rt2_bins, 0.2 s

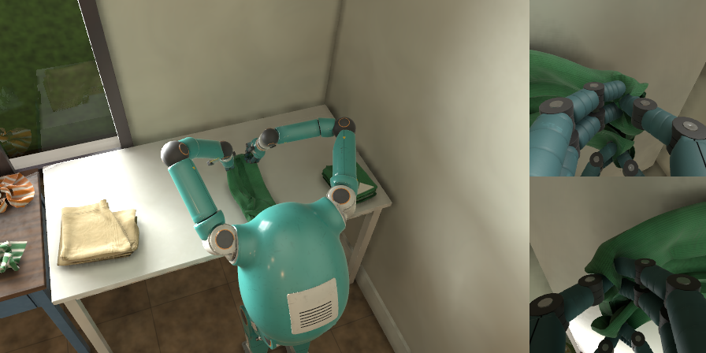R 576 -57 119, 45 23 -86, -89 -2 -46, 0, tips 0 -10 145, 12 4 145, -12 5 147. L 573 42 121, 46 -21 -86, 88 2 47, 0, tips 0 10 145, 12 -1 145, -12 -2 147. Base. Camera -725 443 1608, 59 -27 -76, -37 -93 4

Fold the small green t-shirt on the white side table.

0 128 128 128 128 128 128 255 128 128 128 128 128 128 128 128 128 128 128 128 128 128 128 255 128 128 128 128 128 128 128 128 128 112 127 128
